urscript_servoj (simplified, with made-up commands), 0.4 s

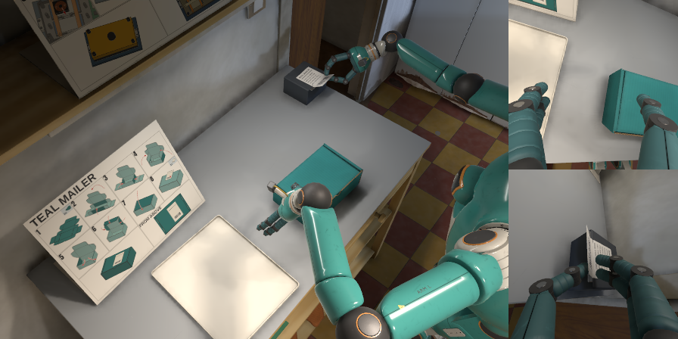R joints 66 38 -8 44 91 -64 -36, 736 -249 933, 55 70 -46, 64 0 77, 7, tips 0 -13 142, 12 11 144, -12 11 144. L joints 61 92 -42 119 -101 60 -34, 512 321 980, 50 -15 -85, 7 -98 21, 126, tips 0 74 145, 12 -73 147, -12 -73 147. Torso joints 456. Base. Camera 137 852 2008, 40 -46 -80, -76 -64 -1
right: servoj([1.1526, 0.6719, -0.1443, 0.7611, 1.5958, -1.1106, -0.6201])
right: rq_move(242)
right: set_thumb([0.000, -0.013, 0.142])
right: set_index([0.012, 0.011, 0.144])
right: set_middle([-0.012, 0.011, 0.144])
left: servoj([1.0579, 1.6039, -0.7394, 2.0713, -1.7578, 1.0507, -0.6015])
left: rq_move(0)
left: set_thumb([0.000, 0.074, 0.145])
left: set_index([0.012, -0.073, 0.147])
left: set_middle([-0.012, -0.073, 0.147])
set_torso([0.456])
set_base([0.000, 0.000, 0.0000])

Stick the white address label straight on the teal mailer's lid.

right: servoj([1.1634, 0.6703, -0.1398, 0.7275, 1.6012, -1.1168, -0.6458])
right: rq_move(228)
right: set_thumb([0.000, -0.015, 0.144])
right: set_index([0.012, 0.013, 0.145])
right: set_middle([-0.012, 0.012, 0.145])
left: servoj([1.0602, 1.6004, -0.7401, 2.0687, -1.7586, 1.0537, -0.6019])
left: set_thumb([0.000, 0.073, 0.145])
left: set_index([0.012, -0.073, 0.146])
set_base([0.000, 0.000, -0.0002])
